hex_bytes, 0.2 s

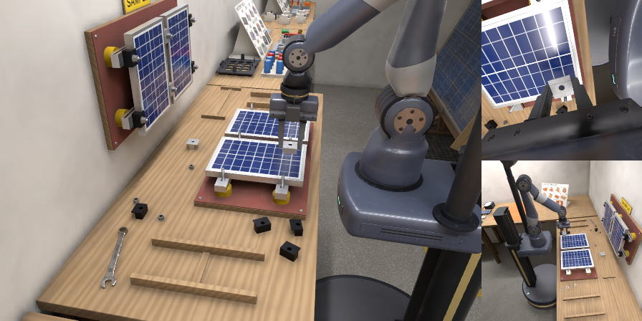R 126 459 842, -1 100 -1, 99 1 -15, 36. Base. Camera 604, 0 52 86, 100 -1 0

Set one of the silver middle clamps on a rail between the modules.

AAB7EF7907FF7F6853BF0800800800
